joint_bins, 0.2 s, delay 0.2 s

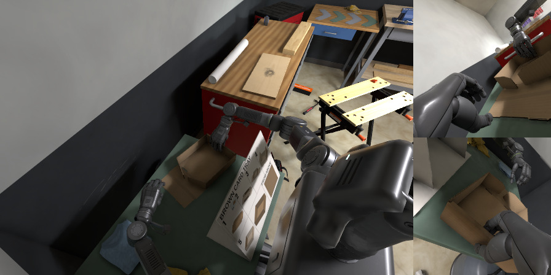R joints 28 58 -25 71 99 -83 -87, 414 -426 828, -1 1 -100, 17 99 1, 4, tips 16 38 124, 20 58 125, 4 57 124, -12 56 121, -27 58 108. L joints 35 7 -31 64 96 -48 -77, 547 -68 861, 22 -63 -74, -25 70 -67, 32, tips 15 -23 125, 21 -70 125, 4 -71 125, -12 -71 122, -27 -73 109. Torso joints 327. Base. Camera 167 184 1689, 31 -57 -76, -89 -46 -2

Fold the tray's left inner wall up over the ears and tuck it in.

128 126 131 121 134 124 122 0 128 128 128 128 128 128 128 128 128 128 128 128 128 128 128 128 128 128 128 128 128 128 88 128 128 128 128 128 128 128 128 128 128 128 128 128 128 128 128 128 128 128
